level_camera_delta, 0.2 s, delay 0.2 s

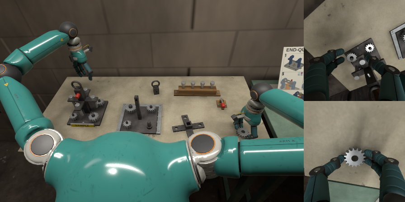R 352 703 503, 0 100 2, -24 -2 97, 46, tips 0 -32 145, 12 31 147, -12 31 147. L -375 555 785, 0 100 0, 77 0 -64, 48, tips 0 33 145, 12 -32 147, -12 -32 147. Base. Camera 1571, -5 70 72, 100 7 0

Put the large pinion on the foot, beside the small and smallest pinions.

R496491501500500500480t500526492i500480494m500480495 L500500500500500500501t500500500i500500500m500500500 B500500500
